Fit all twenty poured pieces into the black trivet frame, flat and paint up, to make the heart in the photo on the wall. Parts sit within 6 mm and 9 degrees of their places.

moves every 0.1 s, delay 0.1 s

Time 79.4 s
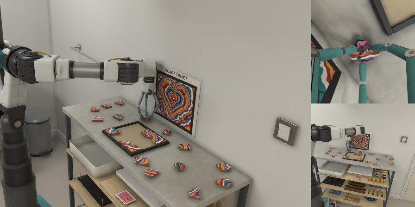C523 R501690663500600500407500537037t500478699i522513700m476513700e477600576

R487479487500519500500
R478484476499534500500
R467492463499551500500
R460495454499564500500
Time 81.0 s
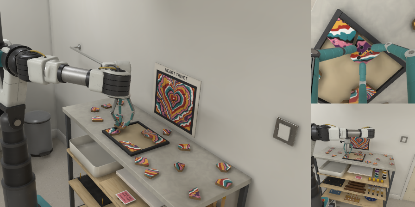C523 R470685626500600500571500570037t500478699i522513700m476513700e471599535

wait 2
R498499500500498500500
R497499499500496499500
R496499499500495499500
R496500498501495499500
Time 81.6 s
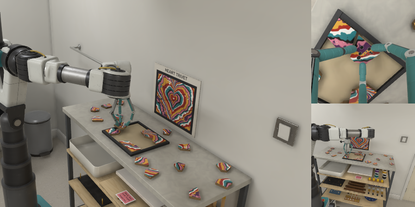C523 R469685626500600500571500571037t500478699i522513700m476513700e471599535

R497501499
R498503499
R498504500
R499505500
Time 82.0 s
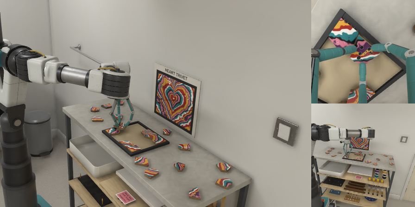C523 R469686625500600501567499574037t500478699i522513700m476513700e471599534

R499505500
R498505500
R497504501
R496503501
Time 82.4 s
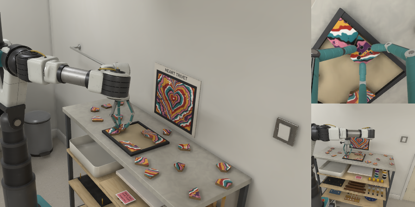C523 R469688625500600501567499574037t500478699i522513700m476513700e471600534

R496502500
hold
hold
hold
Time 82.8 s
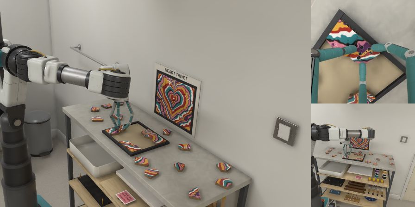C523 R468689625500600501567499574037t500478699i522513700m476513700e471600535

hold
Rt500508497i488493496m514493496
Rt500502499i494497498m507497498
Rt500494500i502501499m500501499
Rt500491501i504503500m497503500
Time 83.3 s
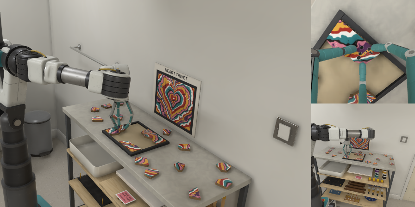C523 R468689625500600501567499574037t500478699i522513699m476512700e471600535

Ri504503500
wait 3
R499498500
R499497500
R501494500500498500500
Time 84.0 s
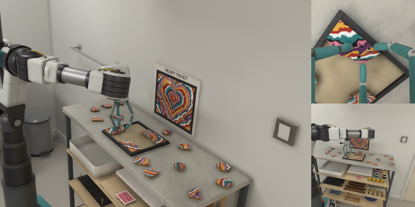C523 R468689625500600501567499574049t500469700i527515699m473515700e471600535

R506490501500494500500
R521489501500483500500
R542490501499467500500
R562493501499452499500
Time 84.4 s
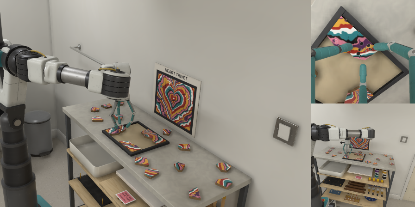C523 R470687625500600501563499578049t500469700i527515699m473515700e471599534

R577495501499441499500e503496508
R583497501500436499500e505494514
R586498501500434500500
R584498501500434499500
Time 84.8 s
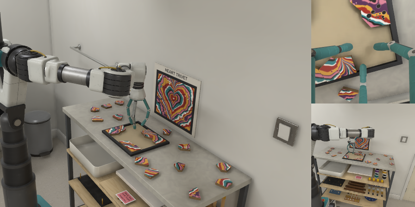C523 R495686626500600500503500600049t500469700i527515699m473515700e472598539

R582498500499436499500
R573498500500442499500
R554498500500456499500
R534498500500471499500
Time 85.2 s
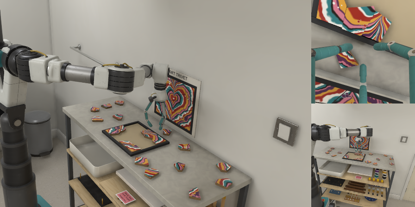C523 R521686625499600500440499580049t500469700i527515699m473515700e475598548

R516498500
R506498500500493498500
hold
hold
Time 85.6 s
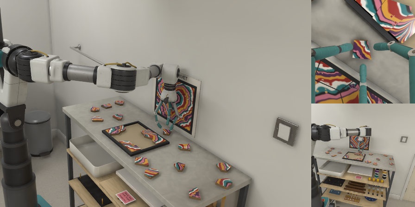C523 R528685625499600500426500568049t500469700i527515699m473515700e475598550

hold
R499502501t500501500i499500500m501499500
R500505501i499499500
R500509502
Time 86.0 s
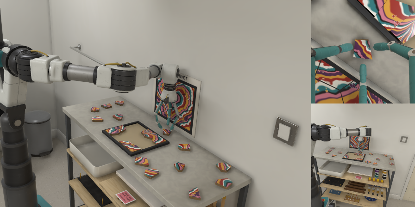C523 R528686626500600500426500567047t500470700i526515699m474515700e475599551

R500511502
R500512502
R499511501
R499509500
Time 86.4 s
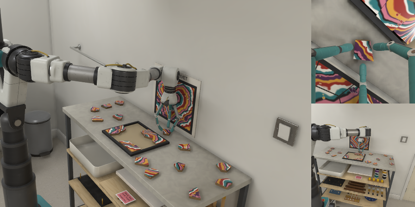C523 R529690626500600500426500567047t500470700i526515699m474515700e475600552

R498506500
hold
hold
hold
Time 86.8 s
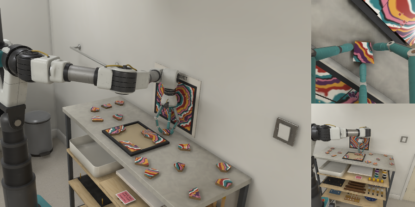C523 R529692626500600500426500567046t500470700i526515699m474515700e476601552

hold
Rt500506500i496498500m505497500
Rt500512500i491495500m510495500
Rt500513500i490494500m511494500
Rt500502499i498499499m503498499
Rt500505497i492495496m508495496
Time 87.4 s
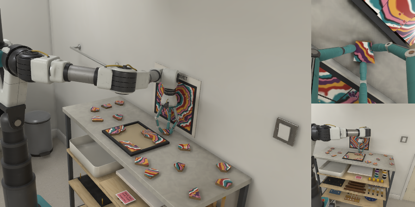C523 R529692626500600500426500567037t500477701i523513700m479513701e476601552

Rt500509497i488493497m512493496
R499500499t500510498i488493497m512494497
R499499499t500511498i487492497m513493497
R499498499i486492496
R498497499m513492496e501496503
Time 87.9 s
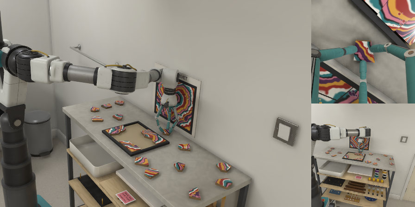C523 R529691626500600500426500567030t500480699i520512699m482511699e476601552

R498495499e500496501
R498492500
R497486500500501500500
R497479498500503500500
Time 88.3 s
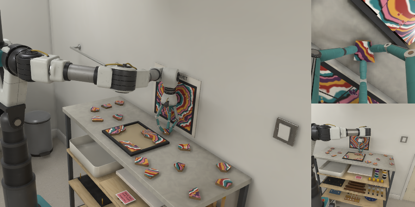C523 R529690626500600500426500567030t500480699i520512699m482511699e475599552

R492477491500511500500
R483480481500524500500
R473487468500539500500
R464493457500552500500
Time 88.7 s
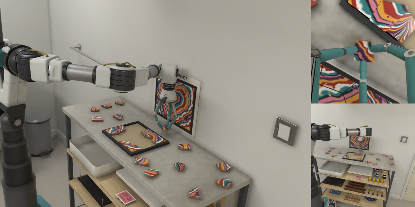C523 R526684623500600500437500577030t500480699i520512699m482511699e475598548

R459497450500561500500
R455498446500566501500
R454498445500568501500
R454498445500569501500
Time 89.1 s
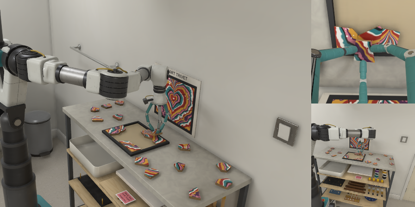C523 R514684608501600500496500600030t500480699i520512699m482511699e469598530

R456499446500569501500
R460500450500569501500
R469501457500567501500
R482502468500563500500
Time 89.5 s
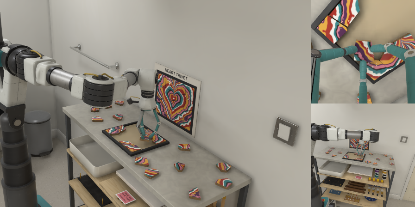C523 R500684591500600500565500576030t500480699i520512699m482511699e458599512

R492503479500552501500
R498503488500538501500
R500502494500523501500
hold
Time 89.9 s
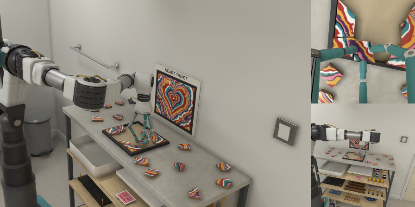C523 R498685584500600500595500531030t500480699i520512699m482511699e453598505

R499499499
hold
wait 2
R498499500499500499500
hold
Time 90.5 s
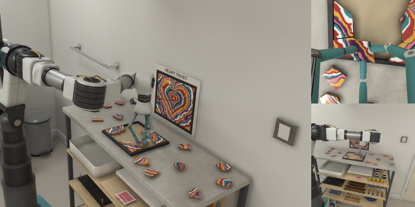C523 R498685584499600500597501525030t500480699i520512699m482511699e452598505

R498501501
R498502501500500499500
R498503500
R498504500
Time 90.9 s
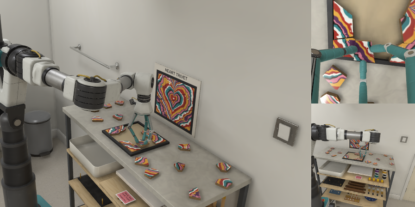C523 R498686584500600499597500525030t500480699i520512699m482511699e453598505

R499504500
R499505500
R499505499
R498504498
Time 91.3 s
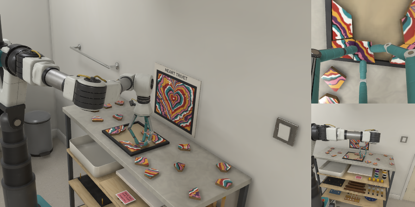C523 R498687584501600500597500525030t500480699i520512699m482511699e453598505

R498502497
R498501498
hold
R498499500
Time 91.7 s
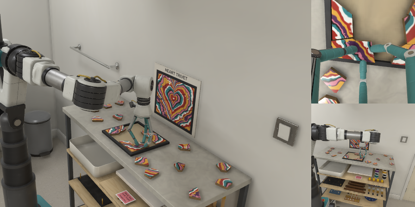C523 R498689583501600500597500525030t500480699i520512699m482511699e452598505

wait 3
Rt500510497
Rt500505498i492494497m507496497
Rt500494499i501500499m497502499
Rt500487500i508504500m490506500
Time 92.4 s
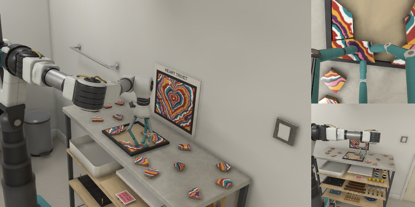C523 R498689583501600500597500525030t500480699i520512699m482510699e452598505

Rt500486501i509506501m488507501
Rt500492501i507504501m492505501
Rt500498500m497501500
hold
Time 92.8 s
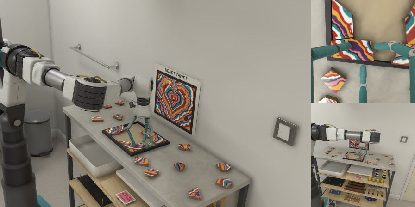C523 R498689583501600500597500525054t500466699i529517700m471517699e452598505

Rt500501500
R498497500
R498496501
R495492504500497500500
R490489509500493500500
R478489522500484500500
R465491536500474500500
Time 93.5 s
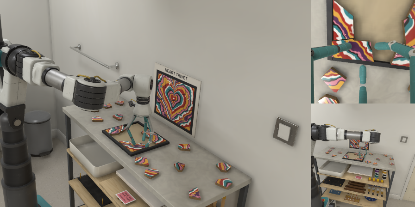C523 R497687584500600500596500527054t500467699i529517700m471516699e452598505

R453495550500465500500
R446497558499459500500
R442498562499456500500
R440498563500455500500e529505546
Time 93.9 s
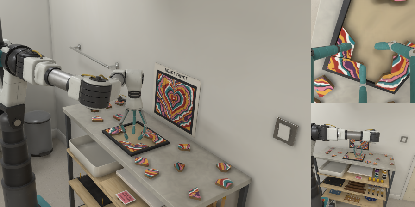C523 R485686597501600500583500556054t500467699i529517700m471517699e457599511

R438499564500455501500
R438499563500455501500
R438499563500454501500
R439499563500454501500e525505569
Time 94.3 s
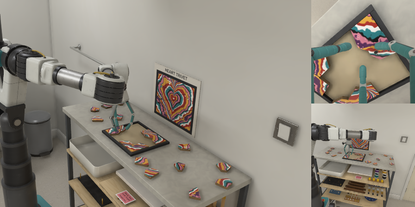C523 R466686617501600499546500589054t500467699i529517700m471516699e467601527

R438499563500454501500
R439499562500455500500
R441499559501457500500
R447499554501461500500
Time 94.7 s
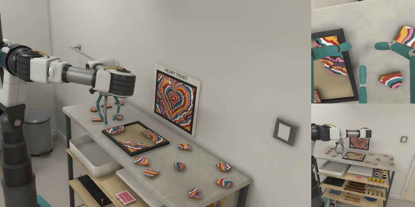C523 R448686638501600499497501600054t500467699i529517700m471516699e475603552

R459499540501471501500
R472499527500481501500
R485499513500490501500
hold
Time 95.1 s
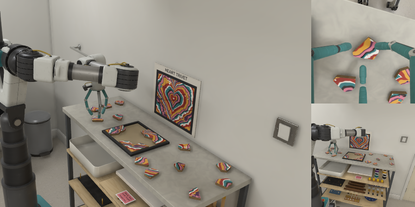C523 R434686652501600499462501593054t500467699i529517700m471516699e477605572

R497499501
hold
hold
R498502501501500500500
R498505501
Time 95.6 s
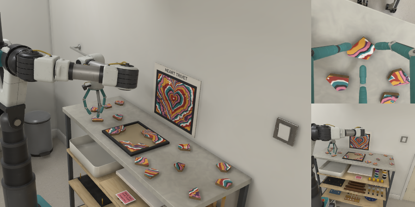C523 R432686654500600499458500591054t500467699i529517700m471516699e477605574

R498509501
R499511501e500503497
R499512501
R499511501
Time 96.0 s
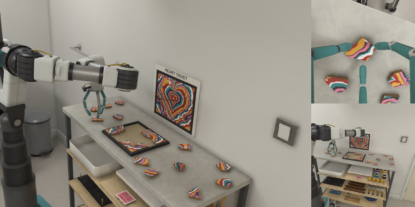C523 R432688654500600500458500591054t500467699i529517700m471516699e477606574

R498509501
R498506500
hold
hold
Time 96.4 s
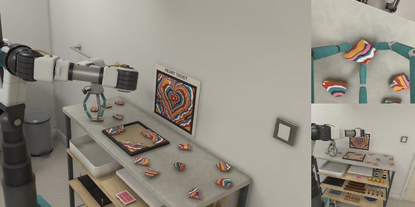C523 R432692654500600500458500591054t500467699i529517700m471516699e476608575

hold
Rt500503500i497498500m502499500
Rt500508500i492496500m507496500
Rt500512500i489494500m510494500
Rt500512500i489494500m510494500
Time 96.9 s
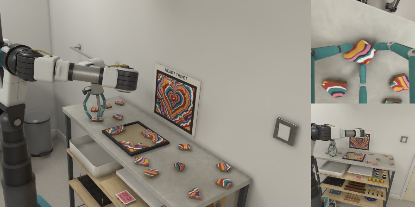C523 R432692654500600500458500591047t500470699i526515700m473515699e476608575

Rt500502499i496497498m504498499
Rt500508497i488493496m512494496
Rt500509497i486493496m514493496
R499500500t500511497i485492496m515493496
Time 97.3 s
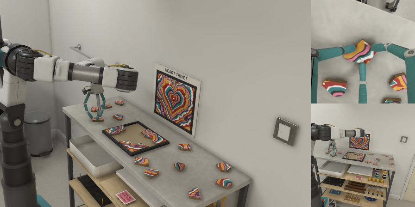C523 R432692654500600500458500591038t500476699i522512700m477512699e476608575

R499499500
R499498500m515492496
R499496500
R498493500
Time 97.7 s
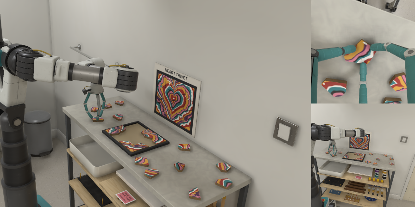C523 R432691654500600500458500591037t500477699i522511700m477514700e476608575

R498489500
R500483498500501499500
R503479496500505500500
R514480487500517500500
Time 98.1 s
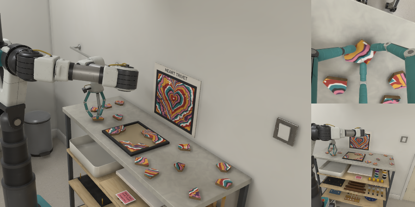C523 R432689654500600500458500591037t500477699i522511700m477514700e476606575

R526485477500531500500
R541491465500546500500
R551496457500557500500e495495432
R556498452500564500500e491494427
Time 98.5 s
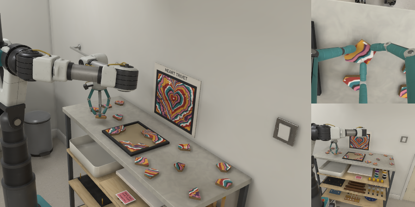C523 R439684648500600501484500599037t500477699i522510700m477514700e477604565

R559499450500567500500e487493428
R559498449500568500500
R560498449500568500500
R560498449500568500500
